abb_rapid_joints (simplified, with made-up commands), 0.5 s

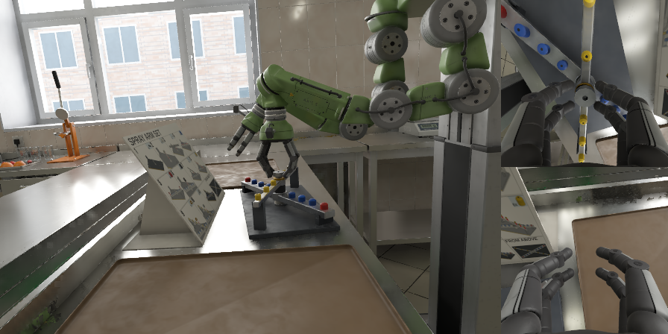R joints -2 -6 48 83 142 106 -118, 628 -199 149, 61 -6 -79, -10 -100 0, 35, tips 18 -25 147, 18 25 147, -18 26 147, -18 -25 147. L joints -16 -14 81 46 118 151 -64, 488 79 114, 0 0 -100, 95 -31 0, 30, tips 19 23 147, 18 -23 147, -18 -23 147, -18 23 147. Torso joints 733. Base. Camera 537 1016 327, 3 -98 -20, -100 -2 -7
T_ROB_R: MoveAbsJ [-1.9,-5.7,48.3,82.6,141.7,106.5,-117.5], v10, fine, tool0;
T_ROB_R: g_MoveTo 34.5;
T_ROB_R: Set_thumb [18.4,-25.2,146.7];
T_ROB_R: Set_index [18.4,25.4,146.8];
T_ROB_R: Set_middle [-18.4,25.5,146.9];
T_ROB_R: Set_ring [-18.4,-24.8,146.7];
T_ROB_L: MoveAbsJ [-16.3,-13.7,81.5,46.2,117.5,150.8,-64.2], v10, fine, tool0;
T_ROB_L: g_MoveTo 30.2;
T_ROB_L: Set_thumb [18.6,22.8,146.7];
T_ROB_L: Set_index [18.4,-23.3,146.9];
T_ROB_L: Set_middle [-18.4,-23.3,146.5];
T_ROB_L: Set_ring [-18.4,23.5,146.7];
Set_torso [733.0];
Set_base [0.0,0.0,0.0];

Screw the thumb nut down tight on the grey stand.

T_ROB_R: MoveAbsJ [-1.9,-5.6,48.4,82.5,141.7,106.6,-117.6], v10, fine, tool0;
T_ROB_R: Set_thumb [18.4,-25.9,146.7];
T_ROB_R: Set_index [18.4,25.8,146.8];
T_ROB_R: Set_middle [-18.4,25.6,146.9];
T_ROB_R: Set_ring [-18.4,-25.4,146.8];
T_ROB_L: MoveAbsJ [-16.4,-13.4,81.3,46.3,117.0,151.4,-2.0], v10, fine, tool0;
T_ROB_L: g_MoveTo 30.0;
T_ROB_L: Set_thumb [18.8,23.4,146.8];
T_ROB_L: Set_index [18.4,-23.2,146.9];
T_ROB_L: Set_ring [-18.4,23.2,146.6];
Set_base [0.1,0.1,0.0];
